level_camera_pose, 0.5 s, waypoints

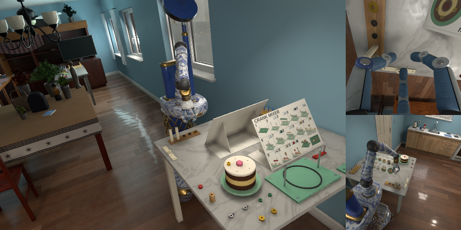R 6 683 1387, 0 100 -1, 7 -1 -100, 32, tips 0 -24 146, 21 12 146, -21 12 146. Base. Camera 876, -7 41 91, 99 16 0
R501671597500600499507499400032t500500500i500500500m500500500 B500500500

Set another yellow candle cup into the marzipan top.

R545678617501600499507499400032m501500500
